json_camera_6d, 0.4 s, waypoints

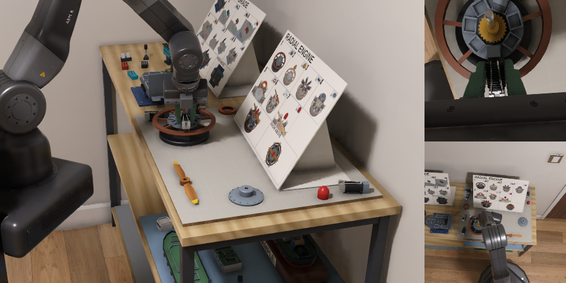R -71 -61 1805, -4 68 73, 100 -3 9, 25. Base. Camera 836, 1 -90 -44
{"arm": {"position": [-0.071, -0.061, 1.805], "rotation": [-0.083, -0.728, 0.681, 0.996, -0.034, 0.085], "gripper": 0.025}, "base": [0.000, 0.000, 0.000]}

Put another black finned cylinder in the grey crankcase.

{"arm": {"position": [-0.071, -0.054, 1.809], "rotation": [-0.083, -0.728, 0.680, 0.996, -0.034, 0.085], "gripper": 0.017}, "base": [0.000, 0.000, 0.000]}
